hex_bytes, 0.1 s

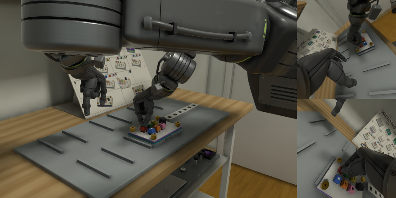R -7 300 733, -1 100 0, -78 -1 63, 0, tips 12 32 104, 14 41 104, 5 37 58, -8 34 52, -18 33 47. L -124 221 638, 0 100 0, -32 0 -95, 41, tips 12 -3 104, 12 -76 105, 6 -36 62, -8 -33 56, -18 -33 50. Base. Camera 361, 1 30 95, 100 -3 0

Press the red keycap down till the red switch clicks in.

80E8167867E4812808FFF8008178028017F07FF8008008008008008008008008008008008008008008007F5800800800800800800800800800800800800800800800800800800
